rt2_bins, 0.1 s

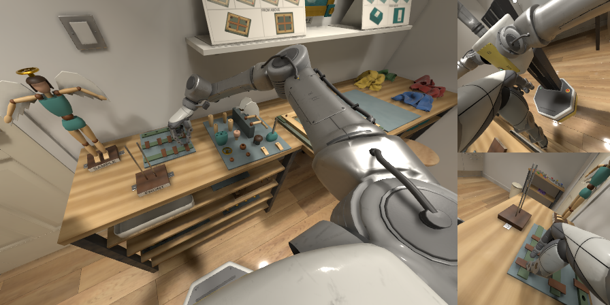R 663 -80 52, -14 0 -99, -1 100 0, 2, tips 16 38 134, 17 65 135, 7 47 80, -11 43 71. L 306 362 218, 0 0 -100, 71 71 0, 104, tips 9 10 133, 25 -112 135, 6 -113 135, -11 -113 131. Base. Head -26 46. Camera 127 -34 500, 62 -31 -72, -44 -90 0

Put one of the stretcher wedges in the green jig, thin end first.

0 128 127 124 128 128 126 250 128 128 128 128 128 128 128 128 128 128 128 128 128 128 128 128 128 128 0 128 128 128 128 128 128 128 128 128 128 128 128 128 128 128 128 128
